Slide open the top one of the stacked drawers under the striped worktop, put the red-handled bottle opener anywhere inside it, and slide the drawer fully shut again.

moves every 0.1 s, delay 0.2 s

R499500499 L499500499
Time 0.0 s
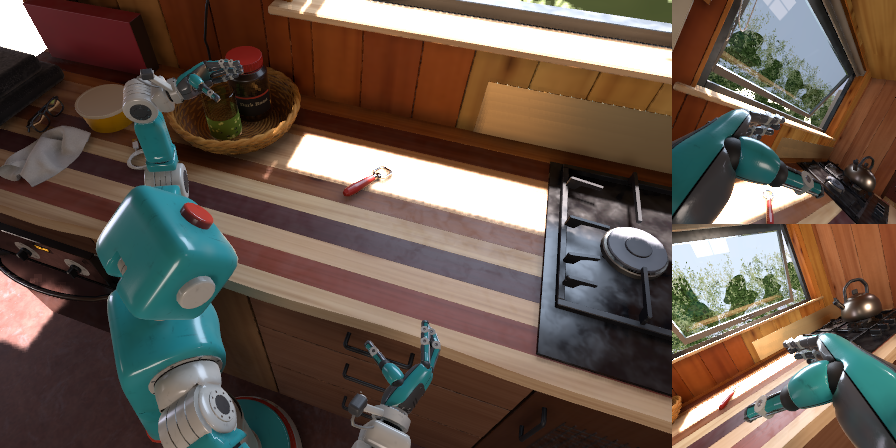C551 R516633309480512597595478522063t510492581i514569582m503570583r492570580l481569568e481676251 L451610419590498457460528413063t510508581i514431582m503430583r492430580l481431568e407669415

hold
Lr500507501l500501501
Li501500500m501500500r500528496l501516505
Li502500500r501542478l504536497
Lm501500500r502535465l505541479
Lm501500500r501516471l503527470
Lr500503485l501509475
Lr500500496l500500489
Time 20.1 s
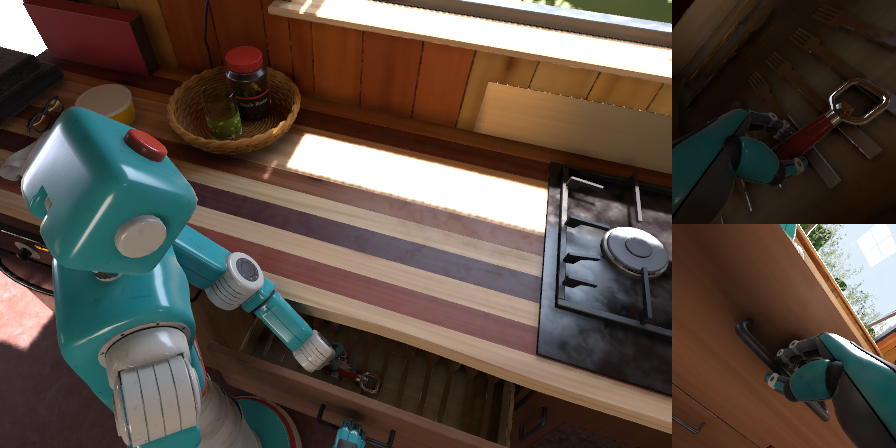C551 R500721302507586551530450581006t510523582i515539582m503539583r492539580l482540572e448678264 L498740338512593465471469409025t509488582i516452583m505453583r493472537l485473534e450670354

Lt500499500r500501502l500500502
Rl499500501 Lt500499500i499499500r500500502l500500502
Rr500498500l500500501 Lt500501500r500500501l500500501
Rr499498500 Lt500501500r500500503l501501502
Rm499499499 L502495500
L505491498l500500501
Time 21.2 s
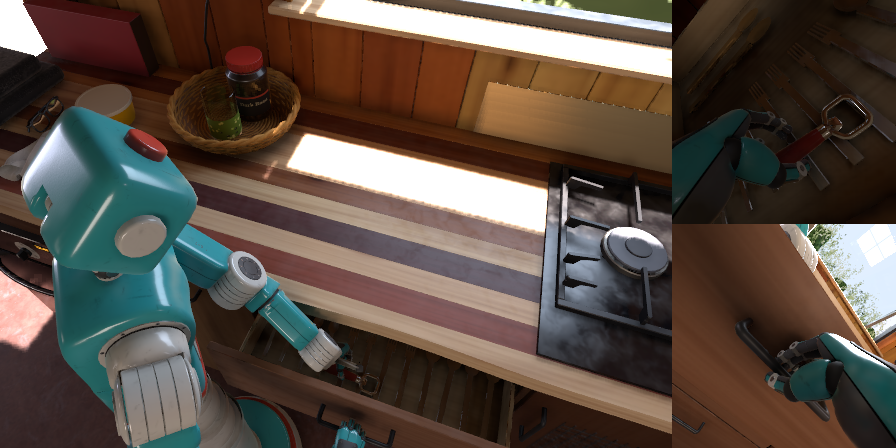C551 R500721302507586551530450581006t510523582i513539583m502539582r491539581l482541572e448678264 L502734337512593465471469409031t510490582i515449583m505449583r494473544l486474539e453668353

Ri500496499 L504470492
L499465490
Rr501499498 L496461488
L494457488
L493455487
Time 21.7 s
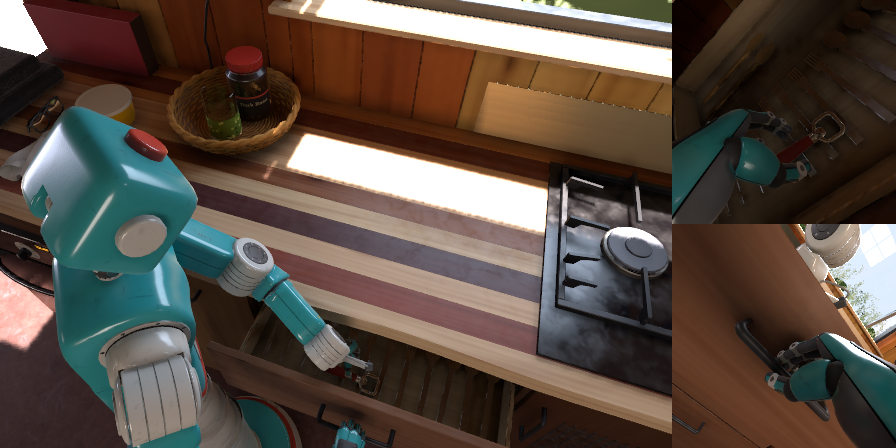C551 R500721302507586551530450581006t510523582i514539583m502539583r491539580l482541572e448678264 L504718331513593465471469409031t510490582i515449583m505449583r494473544l486474539e456664360

L494453490500501499500e510485509
Rr501497499 L494451494501503497500e512478512
Ri500496498 L492450499503505494500e513473516
Rr500497500 L489450503504507492500e510473519
R500499505r500497500 L486454511504508491500e506472524
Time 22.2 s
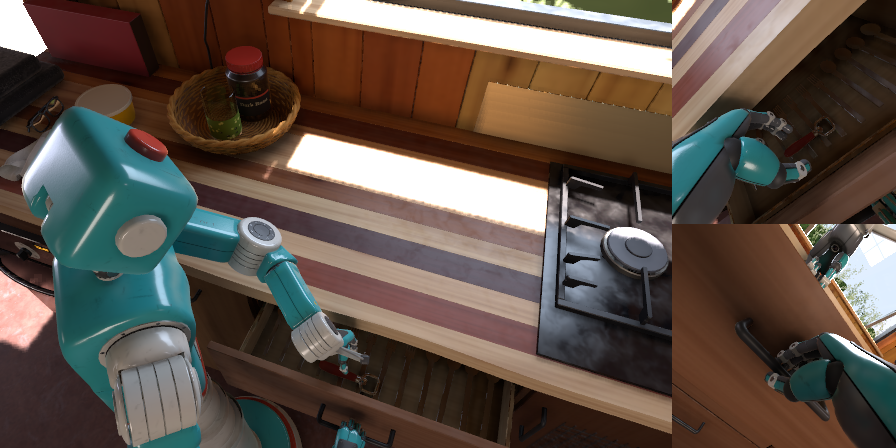C551 R500721302507586551530450581006t510523582i514539583m502539583r493540580l482541572e448678264 L501693327516593466466473410031t510490582i515449583m505449583r494473544l486474539e461655367

R503499512 L484458518504508491500t500504500i500495500m500495500e502473528
R506499521500500501500r500499500 L483463524504507491500t500516500i500485500m500483500e497477530
R509499529500499502500t500503500i500502501m500501500r499502501 L482468527504507492500t500518499i500484500m500482500e493476532
R511498538500499503500i500503501 L485476523503506493500e492478527
R514498544499499503500t500508499 L489483517502504495500i500495499
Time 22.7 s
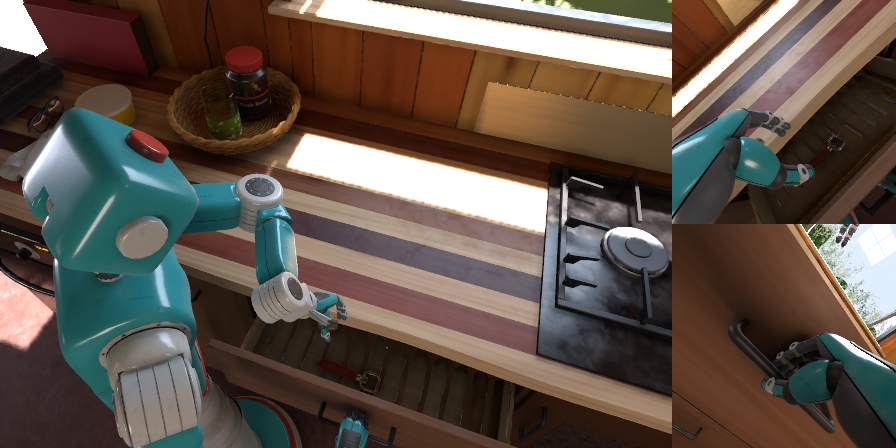C551 R503721309506586551530450581009t510518583i514535581m503537582r492537580l482541572e451680267 L494672337526592470450486414057t510502583i515436583m505436583r494473544l486474539e461642382

R515499545500498502500i500502501m500502501 L494491509
R514498543500498502500t501509498 L497497503
R512498537500499502500t501509498 Li500499500
R509498531500499502500t501510498
R506498523500499502500t500510498m500499500
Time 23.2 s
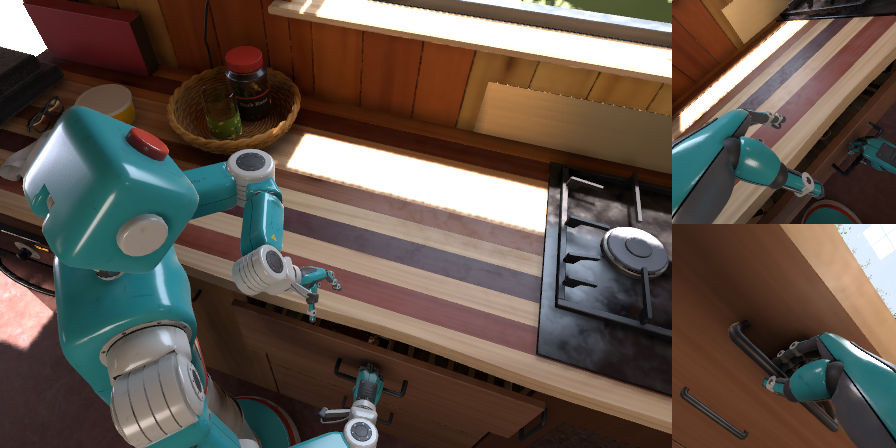C551 R511721331500586550531452582009t510520583i514539583m503539583r491539581l482541572e462681280 L492668342529591470447490416063t510508581i515431582m505430583r494473544l486474539e460638387

R504497517t501510498 L498499500
R503497513t501509497
R503497512500500500500t501510497
R502498510500499501500
Rt502511497
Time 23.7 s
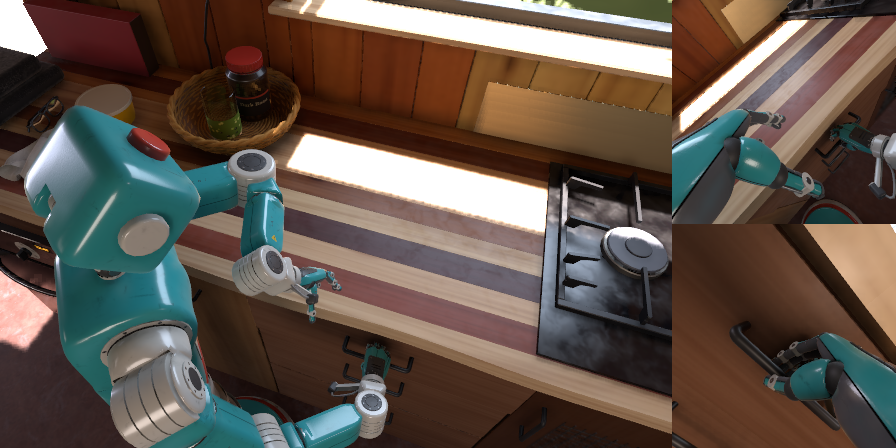C551 R514721340498586551531452582008t509521583i514539583m503539583r491539581l482541572e467680287 L492668341529591470447490416063t510508581i515431582m505430583r494473544l486474539e460638386

Rt502511496
R498499500t502512496
hold
Rt502511496
Rt502511496
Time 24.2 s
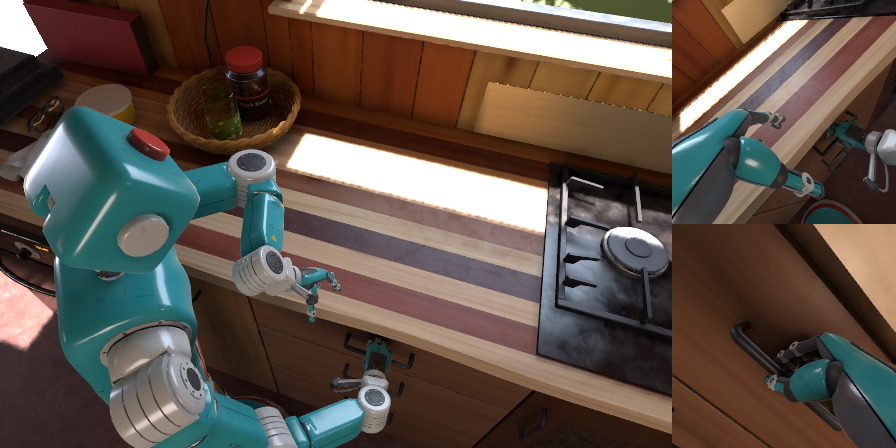C551 R515722341497586551531453583006t510523582i514539583m503539583r491539581l482541572e468680289 L492668342529591470447489416063t510508581i515431582m505430583r494473544l486474539e460638387

hold
Rt502509497i500501500m500502500r500502500l500501500
R499497501t502498499i500511500m500511500r500509500l499510500
R499496500t502496499
R498496499t502495499m500509500r500508500l500509500
R498497499t501495499m500510500r500506500
R499494497499501500500t500495500m500510500r500506500
R499487492t499495501m500510500
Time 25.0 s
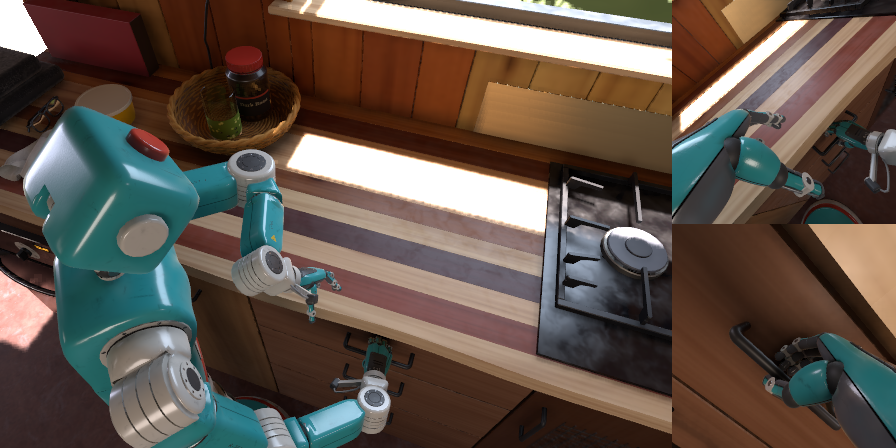C551 R514721341497586551531452582019t511518581i514549583m503544582r492547580l481551572e468680288 L492668341529591470447490416063t510508581i515431582m505430583r494473544l486474539e460638387

R498481485m500509501r500504500
R496477479t499496501i500501500l500501500
R493473472t499486501i500513500m500511500r500512500l500512498
R490469464t499480500i500519499m500515500r500518500l500516495
R489469462
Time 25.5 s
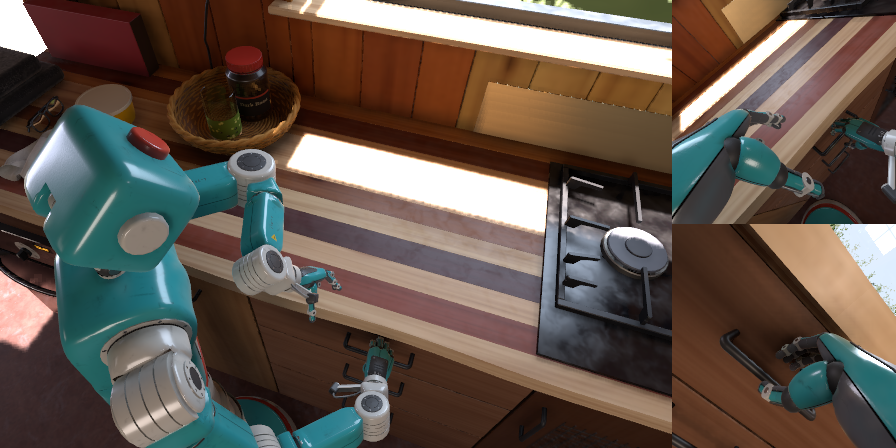C551 R514712334497586550532453583032t510511582i514550583m503555583r492553580l482552573e464680277 L492668342529591470447489416063t510508581i515431582m505430583r494473544l486474539e460638386

R489471463l500507497
R491476470i500503499
R493483480i500501500
R496490489
hold
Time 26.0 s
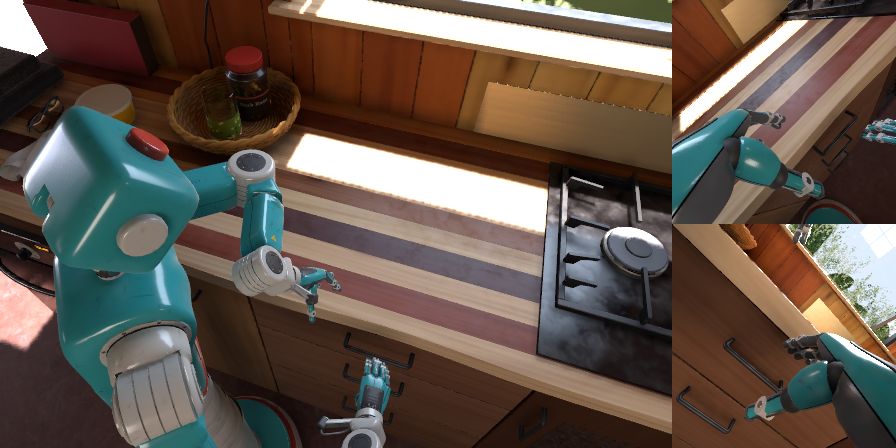C551 R509698316497586550532453583063t510492581i514569582m503569583r492570580l482568568e458675261 L492668341529591470447490416063t510508581i515431582m505430583r494473544l486474539e460638387

hold
hold
R498499500
hold
hold
